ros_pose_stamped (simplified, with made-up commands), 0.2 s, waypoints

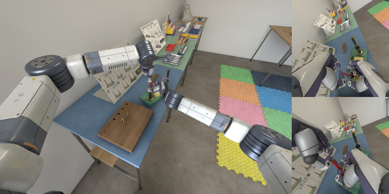R 682 107 896, 29 85 -44, 95 -32 0, 2, tips 17 33 107, 19 55 109, 6 45 63, -10 43 56, -22 42 51. L 679 106 954, -1 -3 -100, -99 -13 1, 8, tips 18 -31 107, 18 -64 108, 6 -44 74, -10 -40 66, -22 -39 59. Head 12 44. Camera 130 17 1345, 71 15 -69, 20 -98 0
right_pose: {position: {x: 0.6818, y: 0.1073, z: 0.8960}, orientation: {x: -0.691, y: -0.493, z: -0.430, w: 0.309}}
right_gripper: {position: 0.0022}
right_thumb: {thumb_x: 0.0169, thumb_y: 0.0330, thumb_z: 0.1072}
right_index: {index_x: 0.0187, index_y: 0.0551, index_z: 0.1092}
right_middle: {middle_x: 0.0065, middle_y: 0.0453, middle_z: 0.0628}
right_ring: {ring_x: -0.0100, ring_y: 0.0432, ring_z: 0.0556}
right_little: {little_x: -0.0216, little_y: 0.0416, little_z: 0.0511}
left_pose: {position: {x: 0.6790, y: 0.1062, z: 0.9542}, orientation: {x: 0.752, y: -0.659, z: 0.007, w: 0.012}}
left_gripper: {position: 0.0083}
left_thumb: {thumb_x: 0.0177, thumb_y: -0.0305, thumb_z: 0.1066}
left_index: {index_x: 0.0178, index_y: -0.0638, index_z: 0.1084}
left_middle: {middle_x: 0.0065, middle_y: -0.0438, middle_z: 0.0741}
left_ring: {ring_x: -0.0096, ring_y: -0.0401, ring_z: 0.0655}
left_little: {little_x: -0.0215, little_y: -0.0394, little_z: 0.0593}
head: {pan: 0.206, tilt: 0.763}

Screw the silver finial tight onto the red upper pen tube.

right_pose: {position: {x: 0.6820, y: 0.1071, z: 0.8958}, orientation: {x: -0.690, y: -0.494, z: -0.430, w: 0.309}}
right_gripper: {position: 0.0000}
right_thumb: {thumb_x: 0.0160, thumb_y: 0.0431, thumb_z: 0.1010}
right_index: {index_x: 0.0226, index_y: 0.0372, index_z: 0.0953}
right_middle: {middle_x: 0.0065, middle_y: 0.0446, middle_z: 0.0627}
right_ring: {ring_x: -0.0101, ring_y: 0.0436, ring_z: 0.0553}
right_little: {little_x: -0.0212, little_y: 0.0416, little_z: 0.0512}
left_pose: {position: {x: 0.6783, y: 0.1062, z: 0.9543}, orientation: {x: 0.885, y: -0.466, z: 0.003, w: 0.011}}
left_gripper: {position: 0.0073}
left_thumb: {thumb_x: 0.0177, thumb_y: -0.0330, thumb_z: 0.1066}
left_index: {index_x: 0.0183, index_y: -0.0608, index_z: 0.1084}
left_middle: {middle_x: 0.0065, middle_y: -0.0435, middle_z: 0.0739}
left_ring: {ring_x: -0.0096, ring_y: -0.0401, ring_z: 0.0663}
left_little: {little_x: -0.0214, little_y: -0.0392, little_z: 0.0588}
